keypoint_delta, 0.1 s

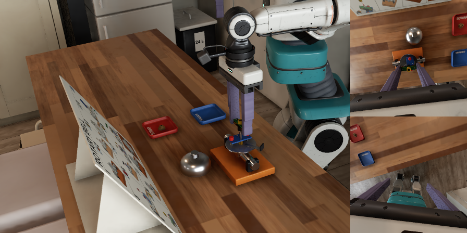R 112 450 1505, 0 100 0, 7 0 100, 128. L 110 578 940, 0 100 0, -36 0 93, 53. Base. Camera 1616, -5 50 87, 100 9 0

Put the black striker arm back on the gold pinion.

R500500500 L500505500502501495498501506 B500500500
